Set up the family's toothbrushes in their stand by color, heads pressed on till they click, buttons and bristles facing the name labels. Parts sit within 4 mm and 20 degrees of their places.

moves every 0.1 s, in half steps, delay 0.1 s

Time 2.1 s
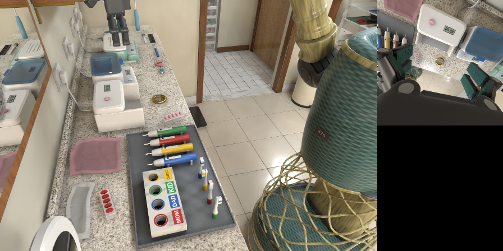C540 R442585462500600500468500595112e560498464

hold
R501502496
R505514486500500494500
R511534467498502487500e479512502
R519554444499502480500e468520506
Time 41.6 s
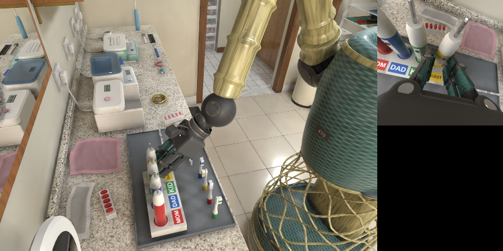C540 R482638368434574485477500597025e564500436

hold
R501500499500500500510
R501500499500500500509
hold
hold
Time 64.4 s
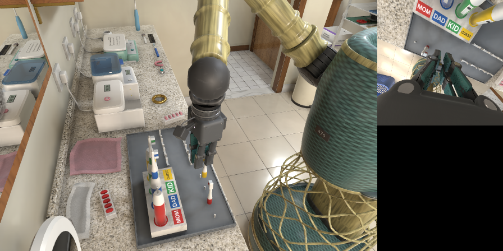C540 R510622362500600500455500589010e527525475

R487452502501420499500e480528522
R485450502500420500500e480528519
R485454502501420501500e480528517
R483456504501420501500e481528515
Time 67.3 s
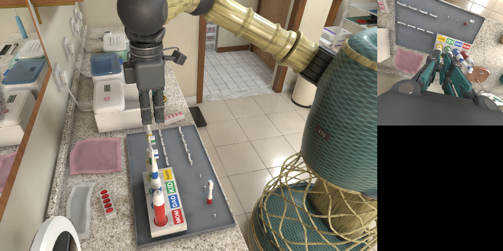C540 R480593367500600500523500403010e507555483

R499510501
R499510501
R499512501
R500512500
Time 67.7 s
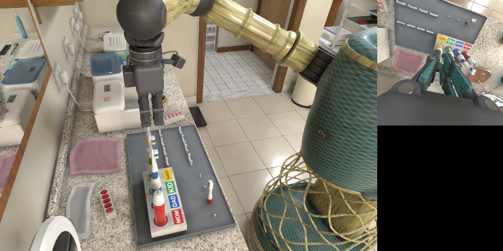C540 R480595368500600500523500403010e507556483

R501512499
R501510499
R500510500e496510502
R500510500e496510502
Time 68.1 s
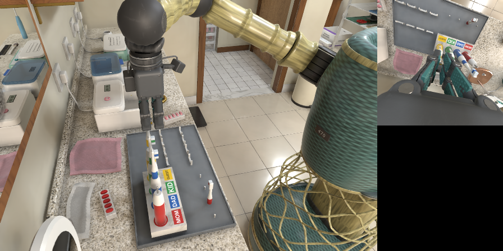C540 R480598368500600500523500403010e507557484

R500512500e497508500
R501512499
R500512500
R500512500
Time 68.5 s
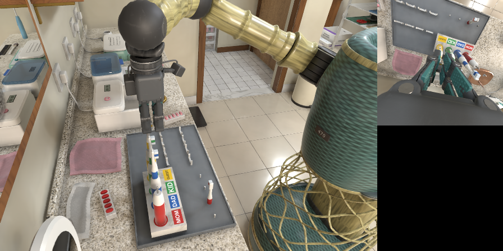C540 R480600368500600500523500403010e506559484

R500514500
R500516500
R500516500
hold
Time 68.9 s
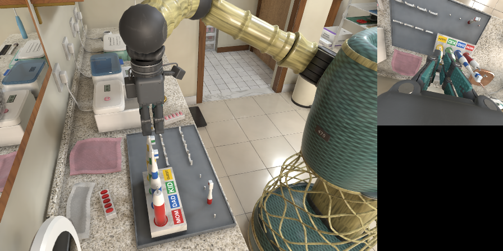C540 R480602368500600500523500403010e506559484

hold
R499514499
R499508499
R499502499501500499516
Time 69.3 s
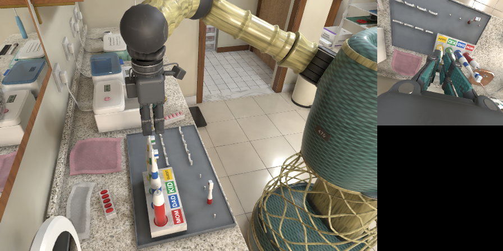C540 R480602368500600500523500403010e506559484

hold
hold
hold
hold
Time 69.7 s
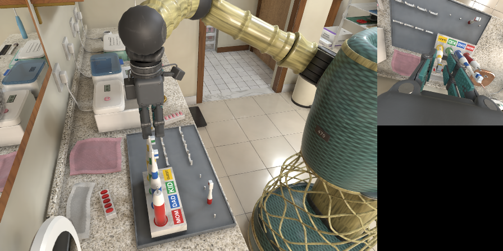C540 R479602368500600500523500403026e506559484

hold
R501478499
R504456498499502501500e505484494
R518436492499510501500e509474490
R535434483500520500500e516462482
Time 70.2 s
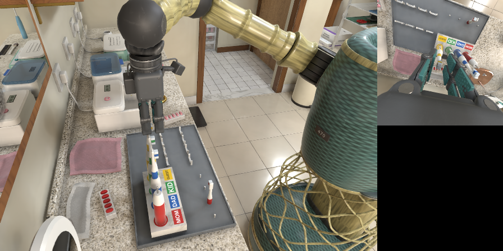C540 R480597367500600500523500403026e507557484

R569460463500542500500e520456472
R597494447500564500500e521456468
R597530447500576500500e515464468
R580556456500582500500e513474474
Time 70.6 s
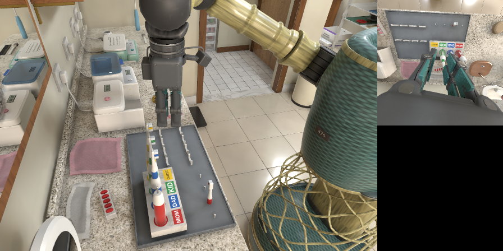C540 R494589360500600500492500400026e511548478

R561580469497584500500e508486480
R544592478497584500500e503494484
R539596478499584499500e502494480
R540594477499582499500e504492471
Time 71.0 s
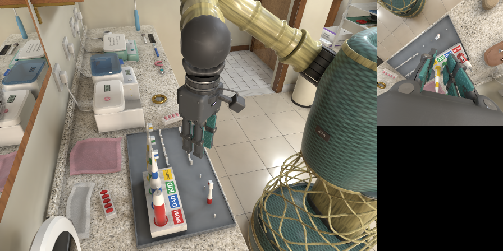C540 R508604353499600500435499424026e513544473

R539584478499572501500e504492471
R533570484499558501500e503494473
R519552491499538499500e501500482
R507536495499520499500e498506490
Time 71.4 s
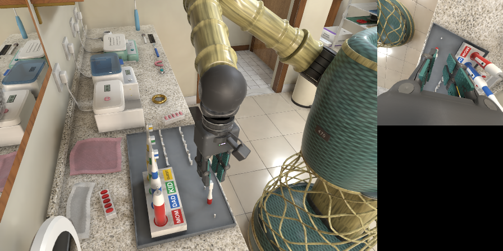C540 R516623348499600500405499468026e514542467

R501518499500508500500
hold
hold
R502512504
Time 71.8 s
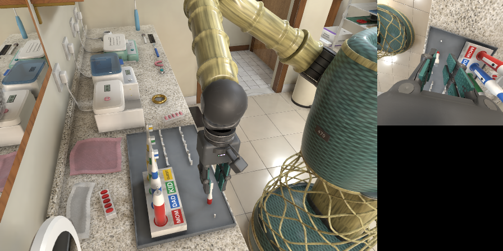C540 R517628348500600500403500477026e514543465

R505528507
R505536507499498499500
R503536503e489518501
R501530501e490516496
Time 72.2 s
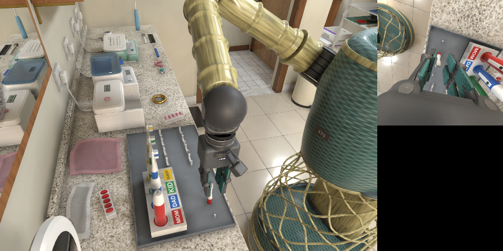C540 R518633349500600500403500477026e513544466

R500522500e493512496
R501510499
hold
R500500500
